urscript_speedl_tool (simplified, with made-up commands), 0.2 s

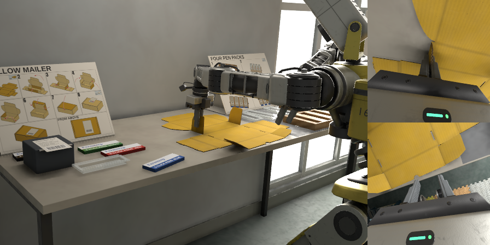R 390 384 1505, -22 91 36, 85 0 53, 46. L 72 437 1607, -4 100 4, 73 0 69, 2. Base. Camera 474, 1 26 97, 100 -4 0

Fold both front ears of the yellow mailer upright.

right: speedl(in_tool([0.000, 0.000, 0.000, 0.00, 0.00, 0.00]), a=5)
right: rq_move(148)
left: speedl(in_tool([0.002, -0.136, 0.000, -0.01, 0.01, 0.11]), a=5)
left: rq_move(254)
set_base([0.000, 0.000, 0.00])
